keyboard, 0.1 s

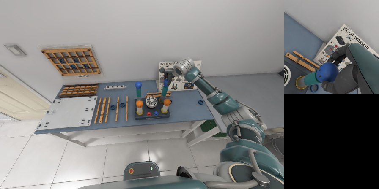R 180 476 498, 0 100 0, -9 0 100, 41, tips 15 19 124, 24 75 125, 5 75 125, -10 43 56, -22 42 51. Base. Camera 786, 0 78 62, 100 0 0

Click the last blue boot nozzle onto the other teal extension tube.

> f3 x15
